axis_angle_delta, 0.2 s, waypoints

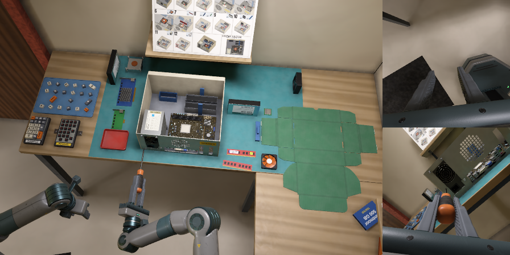R 674 112 931, 100 2 -3, -1 -60 -80, 29. L 500 318 961, 0 0 -100, -12 -99 0, 50. Base. Camera 206 -177 2401, 45 6 -89, 11 -99 -1

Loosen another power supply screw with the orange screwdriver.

right position: -0.1 0.1 -1.2; rotation: 1.00 0.02 -0.03 24.6; gripper: 2.0
left position: 0.0 0.0 0.0
base: 0.0 0.0 0.0
